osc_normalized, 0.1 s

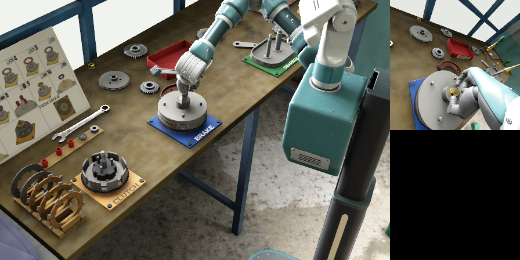R 498 -101 954, 0 0 -100, 46 -89 0, 15, tips 17 26 106, 17 67 108, 6 44 74, -10 40 66, -21 39 59. Base. Camera -75 1145 2044, 29 -69 -67, -91 -42 3

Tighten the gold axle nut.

[0.004, -0.003, -0.002, -0.002, 0.004, 0.326, 0.70, 0.000, 0.000, 0.000, 0.000, 0.000, 0.000, 0.000, 0.000, 0.000, 0.000, 0.000, 0.000, 0.000, 0.000, 0.000, 0.000, 0.000, 0.000]
